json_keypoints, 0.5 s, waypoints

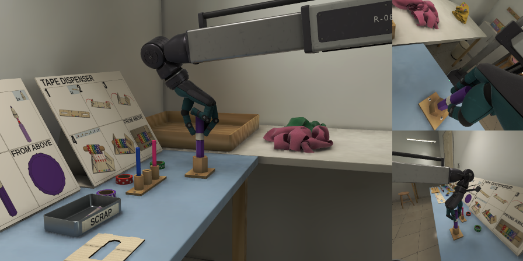R 638 -254 920, 3 -2 -100, -99 -17 -3, 19, tips 14 30 122, 24 64 123, 6 65 123, -8 29 65, -18 31 57. Base. Camera 516 857 1117, 12 -98 -17, -99 -12 -1
{"arm": {"points": [634.0, -251.5, 1040.2, 657.3, -250.5, 920.9, 618.9, -256.9, 919.7], "thumb": [14.3, 30.2, 121.9], "index": [24.3, 63.8, 123.1], "middle": [6.0, 64.5, 123.0], "ring": [-7.7, 29.3, 65.0], "little": [-17.7, 30.8, 57.2]}, "base": [0.0, 0.0, 0.000]}

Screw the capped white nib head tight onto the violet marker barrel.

{"arm": {"points": [634.1, -251.5, 1040.2, 659.5, -249.9, 921.0, 616.7, -257.2, 919.7], "thumb": [14.3, 28.3, 121.9], "index": [24.3, 66.7, 123.0], "middle": [6.1, 67.1, 122.4], "ring": [-8.4, 30.3, 70.3], "little": [-17.5, 31.2, 64.5]}, "base": [-0.2, 0.1, 0.000]}
